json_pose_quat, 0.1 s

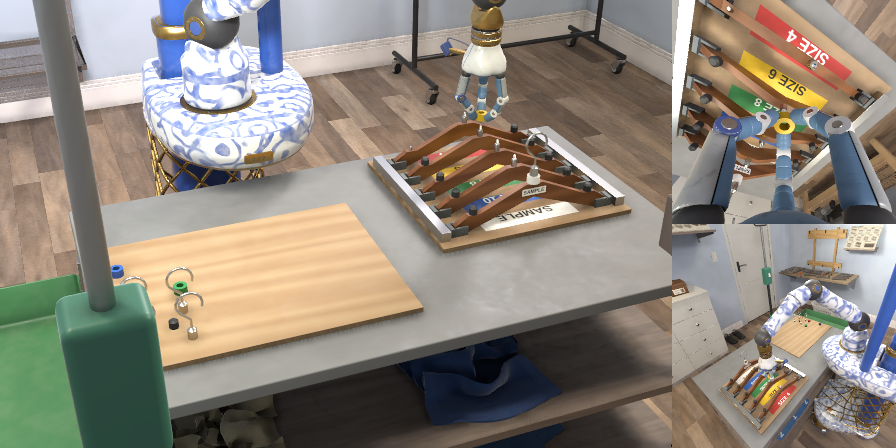R 306 485 142, -1 0 -100, -1 100 0, 18, tips 0 -15 146, 14 8 146, -16 9 146. Base. Camera 1873 -360 921, -82 28 -51, 33 94 -2
{"arm": {"position": [0.306, 0.485, 0.142], "rotation": [0.004, 0.003, -1.000, 0.001], "gripper": 0.018, "thumb": [0.000, -0.015, 0.146], "index": [0.014, 0.008, 0.146], "middle": [-0.016, 0.009, 0.146]}, "base": [0.000, 0.000, 0.000]}

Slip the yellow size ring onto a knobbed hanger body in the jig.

{"arm": {"position": [0.306, 0.485, 0.140], "rotation": [0.002, 0.003, -1.000, 0.000], "gripper": 0.003, "thumb": [0.000, -0.008, 0.142], "index": [0.004, 0.003, 0.141], "middle": [-0.005, 0.003, 0.140]}}
